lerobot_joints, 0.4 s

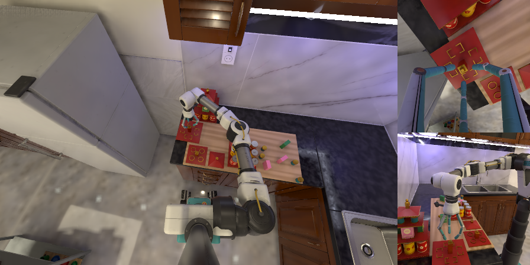R joints 80 3 -85 48 -101 86 24, 632 85 130, 0 0 -100, -94 -35 0, 50, tips 0 -31 200, 27 16 200, -27 15 200. Torso joints 481. Base. Camera 43 -2 1136, 46 1 -89, 2 -100 0
{"j1.pos": 79.5, "j2.pos": 2.9, "j3.pos": -84.9, "j4.pos": 47.9, "j5.pos": -101.1, "j6.pos": 86.0, "j7.pos": 24.3, "grip.pos": 28, "thumb_x.pos": 0.0, "thumb_y.pos": -31.4, "thumb_z.pos": 199.7, "index_x.pos": 27.0, "index_y.pos": 15.7, "index_z.pos": 199.5, "middle_x.pos": -27.1, "middle_y.pos": 15.2, "middle_z.pos": 199.7, "t1.pos": 480.8, "forward.pos": 0.0, "left.pos": 0.0, "turn_left.pos": 0.0}

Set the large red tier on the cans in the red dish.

{"j1.pos": 77.1, "j2.pos": 1.1, "j3.pos": -86.0, "j4.pos": 44.4, "j5.pos": -102.2, "j6.pos": 83.4, "j7.pos": 23.5, "grip.pos": 22, "thumb_x.pos": 0.0, "thumb_y.pos": -25.1, "thumb_z.pos": 199.7, "index_x.pos": 23.0, "index_y.pos": 12.7, "index_z.pos": 199.6, "middle_x.pos": -21.1, "middle_y.pos": 11.8, "middle_z.pos": 199.7, "t1.pos": 480.8, "forward.pos": 0.0, "left.pos": 0.0, "turn_left.pos": 0.0}
